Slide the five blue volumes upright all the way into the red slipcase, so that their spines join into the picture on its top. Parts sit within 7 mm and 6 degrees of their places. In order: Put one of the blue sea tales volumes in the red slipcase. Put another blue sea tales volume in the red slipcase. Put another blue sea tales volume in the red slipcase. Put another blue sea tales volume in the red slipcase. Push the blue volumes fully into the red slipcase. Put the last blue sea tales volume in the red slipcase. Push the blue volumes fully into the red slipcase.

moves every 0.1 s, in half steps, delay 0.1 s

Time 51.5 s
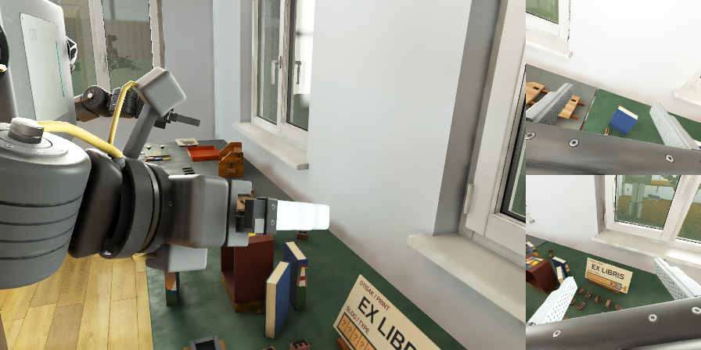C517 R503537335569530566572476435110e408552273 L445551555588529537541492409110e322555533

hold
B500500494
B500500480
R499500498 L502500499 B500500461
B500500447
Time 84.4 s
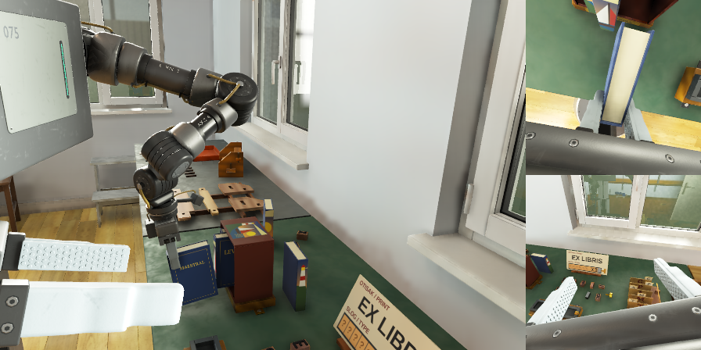C517 R481537306583530547554476419110e374552269 L450621452513599505533500406027e482524487

L534498511501500497500
L533498510
L528502510
L525504510500500500500e497492533
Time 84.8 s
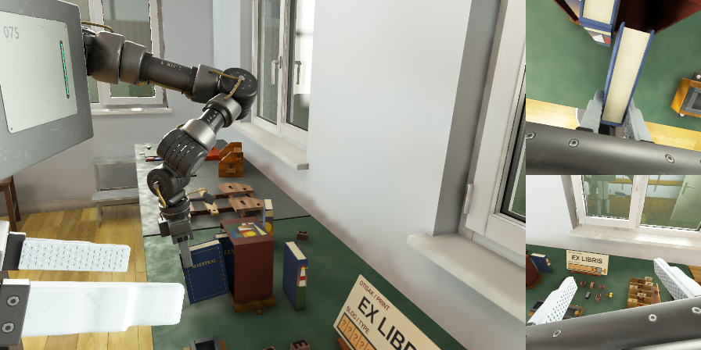C517 R481537306583530547554476419110e374552269 L457621455514599505533500406027e482522494

L525502512498500504500e495486537
L526494514497500507500
L530490516497500509500
L536488519496500512500
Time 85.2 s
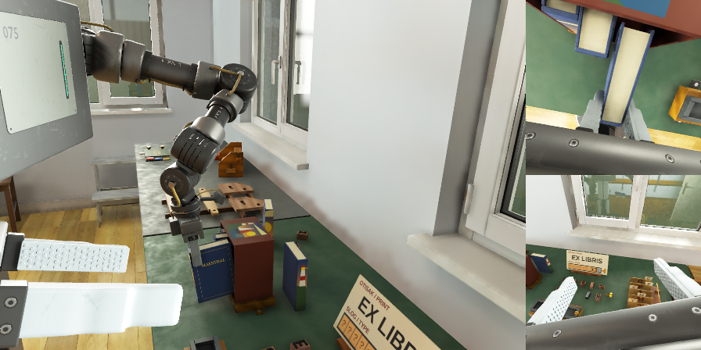C517 R481537306583530547554476419110e374553269 L461621457511599504533500406027e481520499

L543488522496500512500
L548490526497500509500
L545492521499500506500
L539496515499500503500
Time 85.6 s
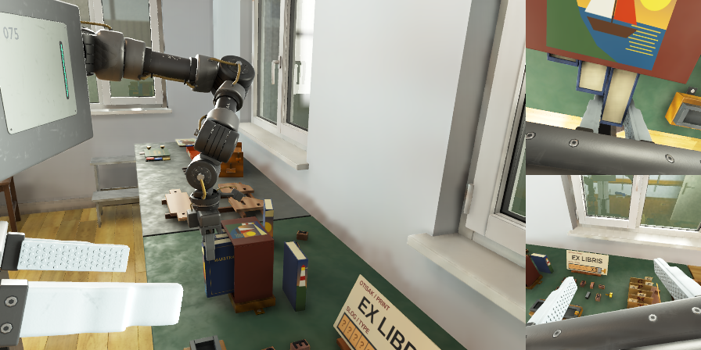C517 R481537306583530547554476419110e374553269 L470619461502600501533500406027e478514511

L530496509
L519498507
L509498503
hold
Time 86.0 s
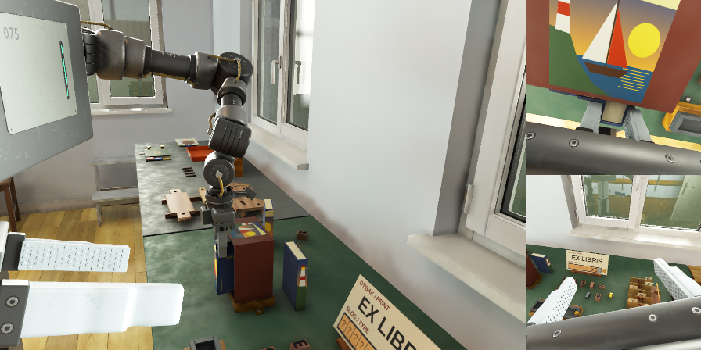C517 R481537306583530547554476419110e374552269 L476619463501600501533500406027e478514513

hold
L501500502500500500525
hold
hold
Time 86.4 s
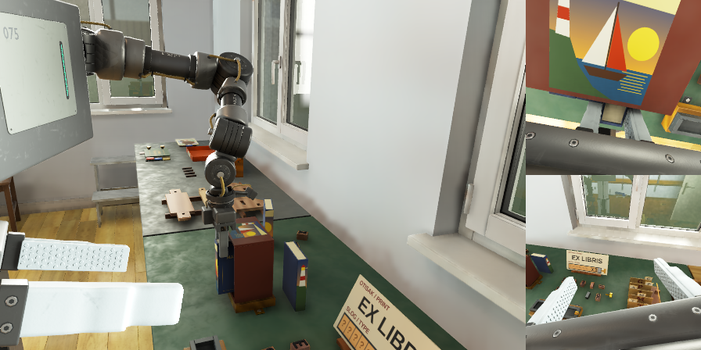C517 R481537306583530547554476419110e374552269 L476619463500600500533500406034e478514513

L501500502
hold
hold
L500498500
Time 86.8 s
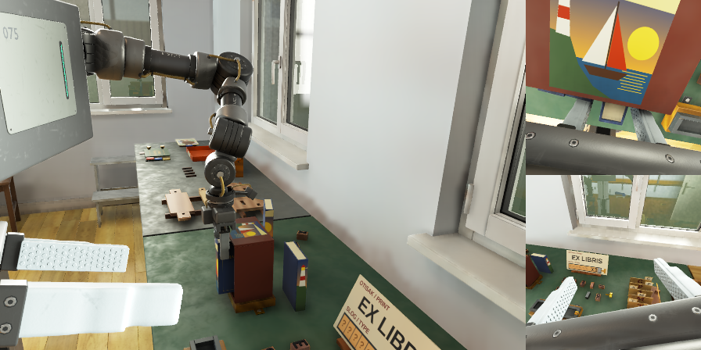C517 R481537306583530547554476419110e374552269 L476618463501600500533500406052e478513513

L491486497501498497500
L483466497503494493500
L492432498506490484500e515448479
L512402507510488472500e519418464
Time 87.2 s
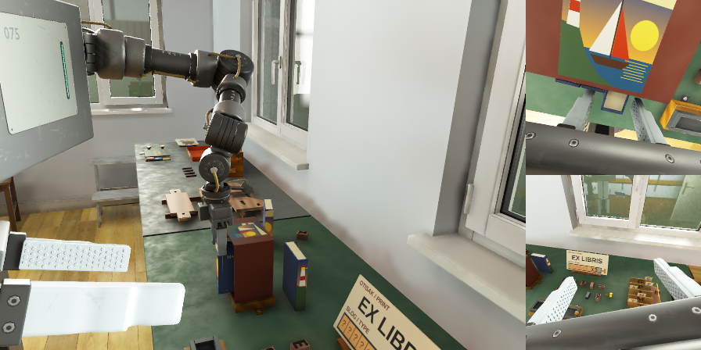C517 R481537306583530547554476419110e374553269 L474612463506600503537500407052e479509511

L539386523514484462500
L560392540514478460500
L574422566512466464500
L581456591508454468500
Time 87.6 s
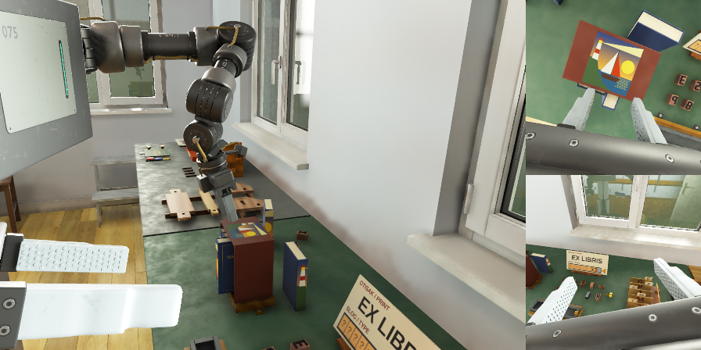C517 R481537306583530547554476419110e374552269 L484591470530594514550497414052e481491507

L578494609505446475500
L568520615505444482500e479512552
L559534619507442488500e480522546
L552536619506444491500e481526544
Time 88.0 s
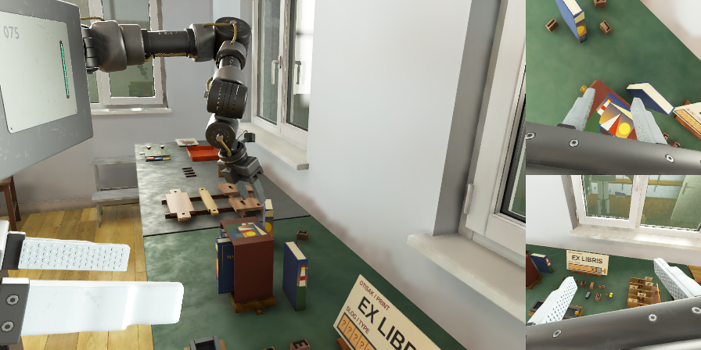C517 R481537307583530547554476419110e374552269 L497592489534590528575491434052e477491515

L544538619503444493500e473528551
L537540622496446498500e471526557
Re500500500 L524544618483448506500e450534578
L516548612471450514500e439542585
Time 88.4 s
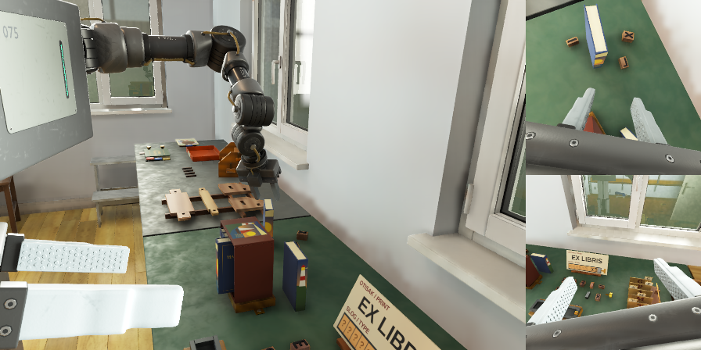C517 R481537306583530547554476419110e374552269 L505601515521590538595490472052e470498529

L506550597463454517500
L501548575463460517500
L498542549473470513500
L499534527484480508500
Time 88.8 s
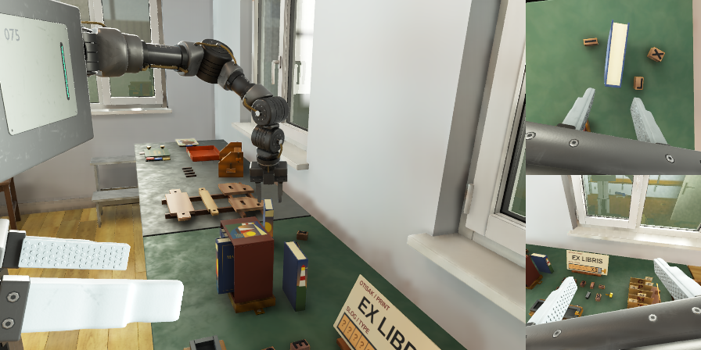C517 R481537307583530547554476419110e374553269 L506611532501598519600498501052e461506539

L499520510492490503500
hold
hold
hold
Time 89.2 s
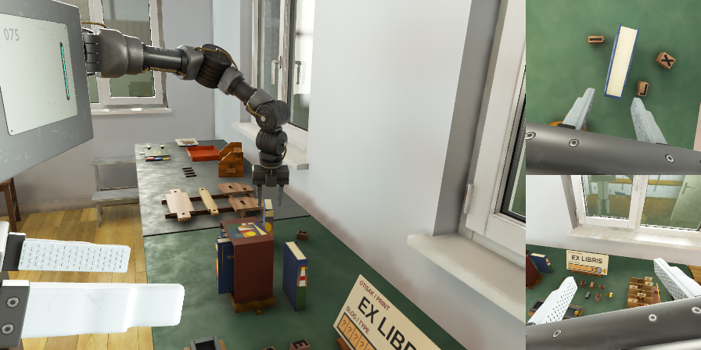C517 R481537306583530547554476419110e374553269 L506614533499599516600500506052e461508540

L499512503
L501528504
L500546507
L501554509500498500500
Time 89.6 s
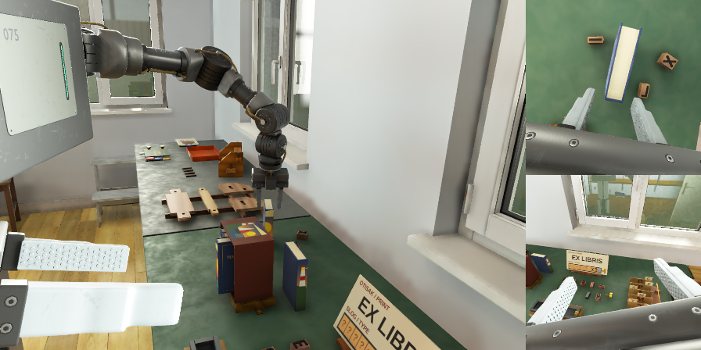C517 R481537306583530547554476419110e374553269 L506617534499599516600500506052e461509539

L499558510
L498554508
L499540506
L501528504
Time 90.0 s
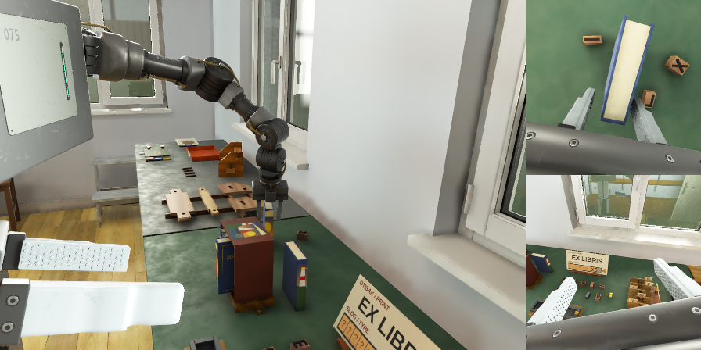C517 R481537306583530547554476419110e374553269 L506629536499599516600500507052e463518535

hold
L498506501
hold
hold
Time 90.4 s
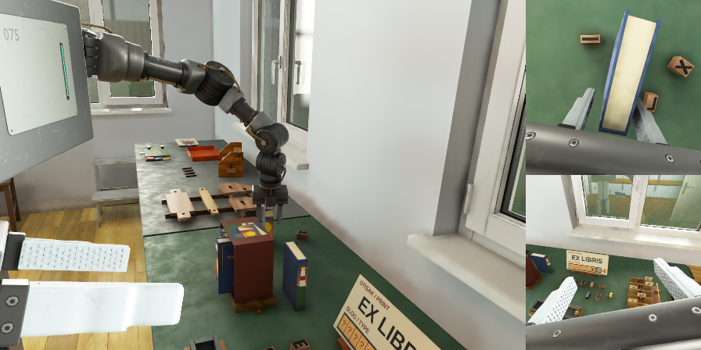C517 R481537306583530547554476419110e374553269 L506631536499599516600500507052e463520535

L500498500500500500460
L500498500500500500460
L500500500500500500460
L500500500500500500460
L500500500500500500468
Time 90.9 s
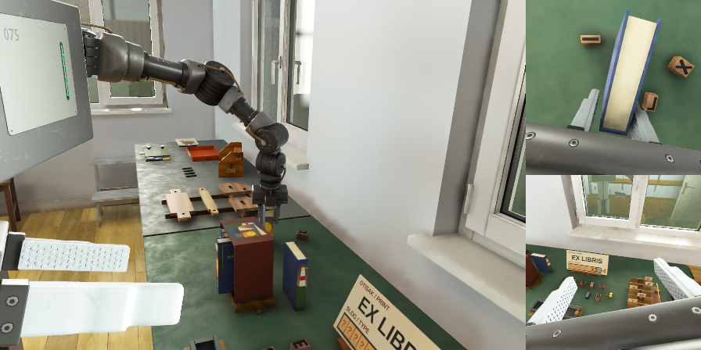C517 R481537306583530547554476419110e374553269 L506631536499599516600500507027e463520535

hold
L501492497
L501480494501502497500e497478507
L506462484500508493500
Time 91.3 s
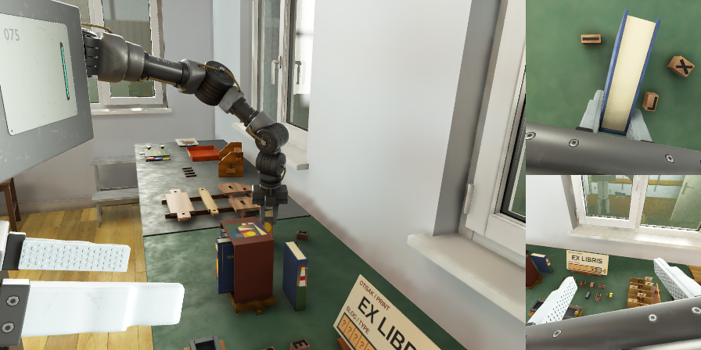C517 R481537306583530547554476419110e374552269 L506630535500599515600499506027e462519535

L510446467501514487500
L516432444501520480500
L520422428502524475500
L522418414502530470500
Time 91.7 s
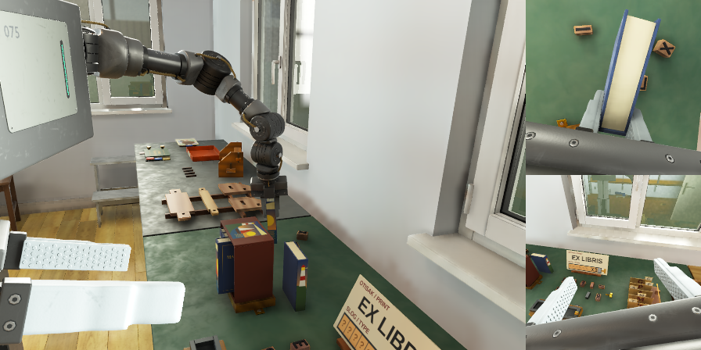C517 R481537307583530547554476419110e374552269 L508620528511598515599489496027e460512539

L524418408502532470500
L522418402502534470500e501460504
L517420398505536471500e512460492
L510424398507536474500
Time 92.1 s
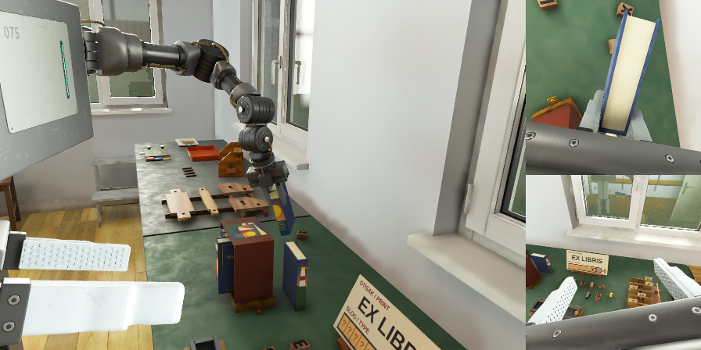C517 R481537306583530547554476419110e374552269 L513604510535593512592469474027e458504543

L505424394506536477500
L495428393505536482500
L486434390503538486500
L474444390501538490500e533470462
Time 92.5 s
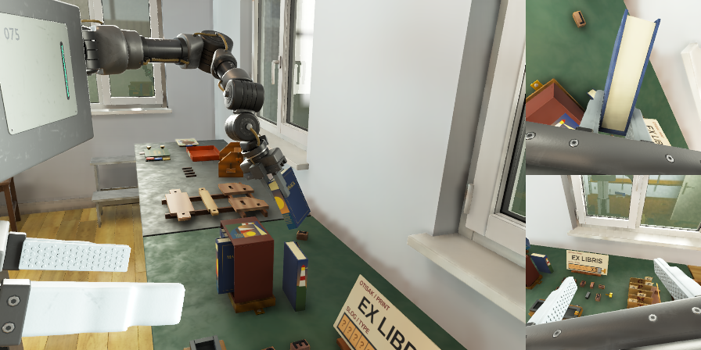C517 R481537306583530547554476419110e374552269 L513588486551586503575458449027e464496537

L463454388499538496500e534470454
L450468387499538498500e537476447
L442484385500538500500e541492438
L436500391498538501500e541504438
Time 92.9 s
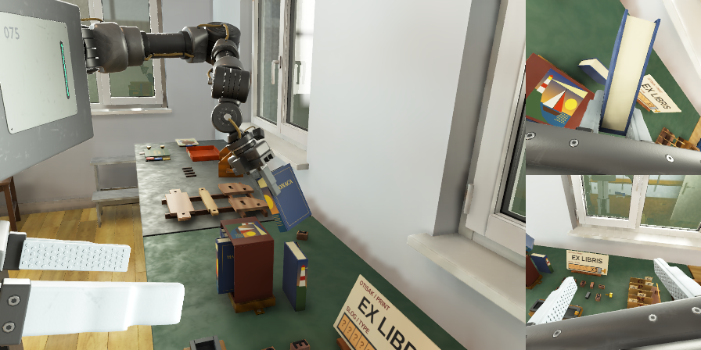C517 R481537306583530547554476419110e374552269 L504581463551585489558456431027e471492526

L428516397499536503500
L422528406501532504500
L415540414503530505500
L412552431506526506500
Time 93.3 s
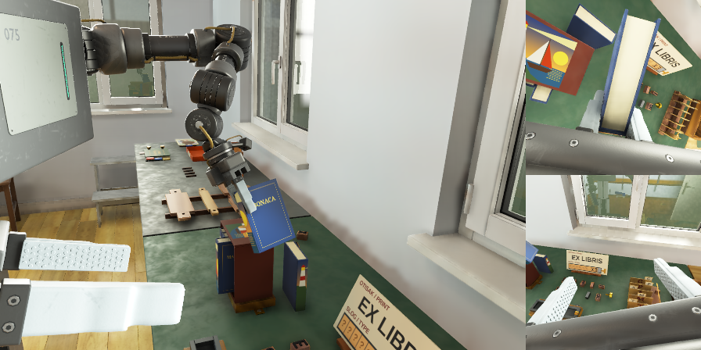C517 R481537306583530547554476419110e374553269 L491586446545587479544458421027e478495515

L406562444510522505500
L406570466516516506500e532548362
L404576484520510509500e523550349
L404582503524506511500e506554345
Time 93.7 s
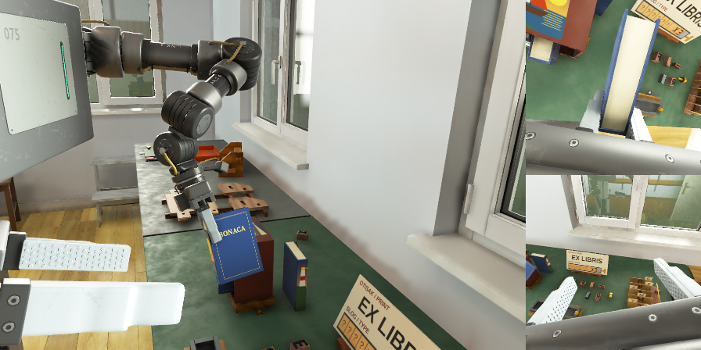C517 R481537306583530547554476419110e374552269 L473599436538590480534466412027e485505493

L407584518528504510500
L413582528532502508500
L420580535532500508500
L439568538529500507500
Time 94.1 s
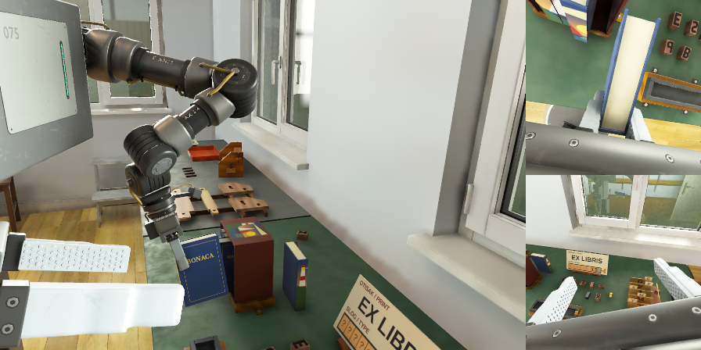C517 R481537306583530547554476419110e374552269 L453618440530595500534489407027e482522459

L463550534522502505500
L485526524513504501500
L494510513507502500500
hold
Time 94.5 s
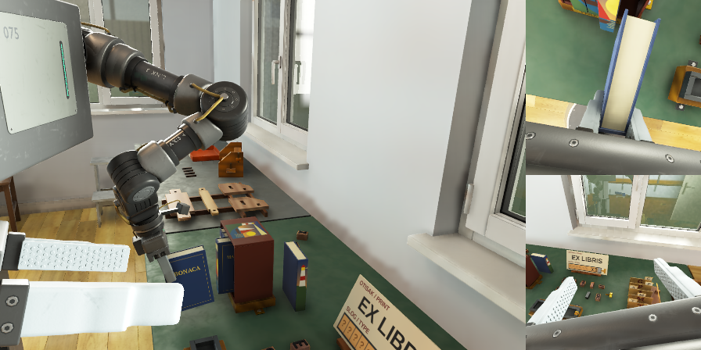C517 R481537306583530547554476419110e374552269 L448625446527596509533500406027e479529455

hold
L509498499
L518498502501500497500
L527498509
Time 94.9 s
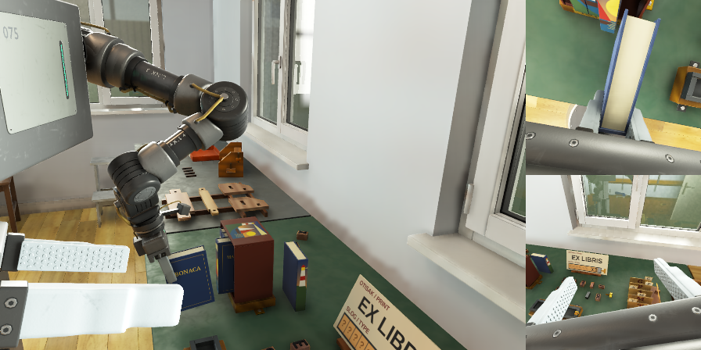C517 R481537306583530547554476419110e374552269 L449625445527596510533501406027e480529456

L531496511
L534496511
L534496511
L532498513
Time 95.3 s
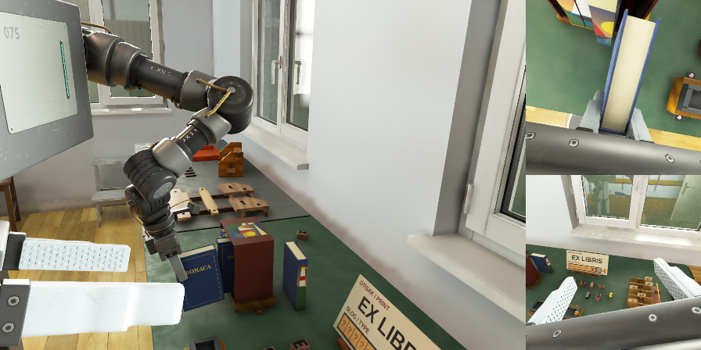C517 R481537306583530547554476419110e374552269 L456625448528596510533500406027e482526465

L533498510
L530502509
L525504510500500500500e503500546
L522502512499500503500e502504561
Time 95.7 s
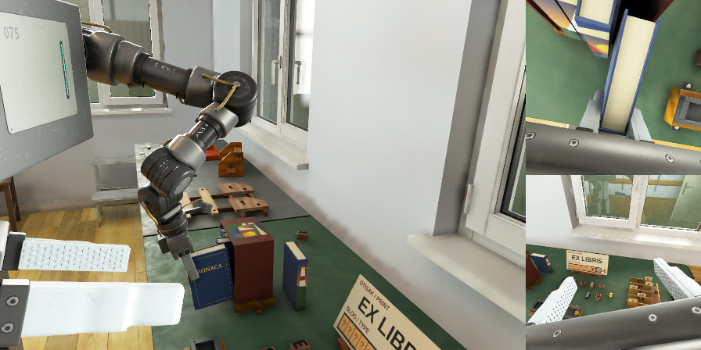C517 R481537306583530547554476419110e374552269 L461626449528596510533500406027e483524471

L524494511497500507500e498498570
L529490512497500509500e500490584
L536488515495498510500e494490590
L542488520495498510500
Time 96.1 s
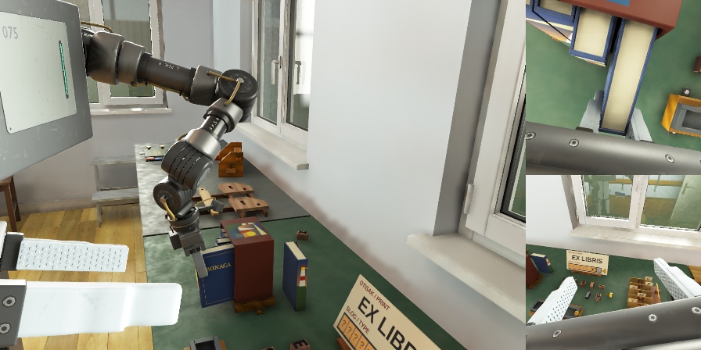C517 R481537306583530547554476419110e374552269 L467624452521597507533500406027e482524489

L546490520497500509500
L545492518499500506500
L539494515499500503500
L530496509
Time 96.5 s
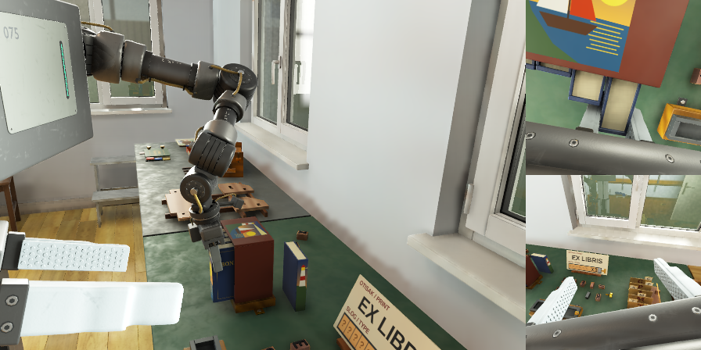C517 R481537306583530547554476419110e374552269 L475623455515599506533500406027e481520500

L520496506
hold
hold
hold
